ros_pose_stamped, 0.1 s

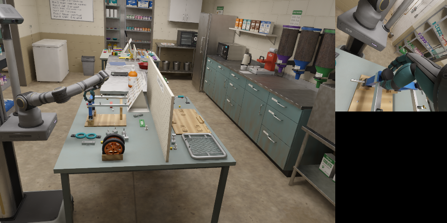R 418 126 206, 0 0 -100, -90 43 0, 39, tips 13 13 105, 18 65 105, 3 65 105. Base. Camera 634 -1554 831, 19 90 -38, 98 -18 8
pose: {position: {x: 0.4185, y: 0.1259, z: 0.2061}, orientation: {x: 0.535, y: -0.845, z: 0.000, w: 0.000}}
gripper: {position: 0.0394}
thumb: {thumb_x: 0.0129, thumb_y: 0.0132, thumb_z: 0.1045}
index: {index_x: 0.0176, index_y: 0.0650, index_z: 0.1053}
middle: {middle_x: 0.0035, middle_y: 0.0654, middle_z: 0.1053}
base: {forward: 0.0000, left: 0.0000, turn_left: 0.000}

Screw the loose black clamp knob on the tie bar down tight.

pose: {position: {x: 0.4186, y: 0.1261, z: 0.2062}, orientation: {x: 0.534, y: -0.845, z: 0.001, w: 0.000}}
gripper: {position: 0.0323}
thumb: {thumb_x: 0.0129, thumb_y: 0.0182, thumb_z: 0.1045}
index: {index_x: 0.0176, index_y: 0.0600, index_z: 0.1053}
middle: {middle_x: 0.0034, middle_y: 0.0604, middle_z: 0.1053}
